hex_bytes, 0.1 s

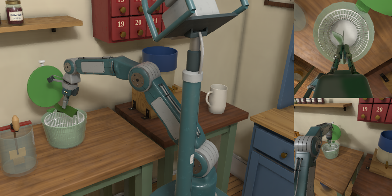R -363 606 1320, -29 96 5, 16 0 99, 2. Camera 786, 1 39 92, 100 -2 0

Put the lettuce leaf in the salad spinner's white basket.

7B68048EC800800800FFF
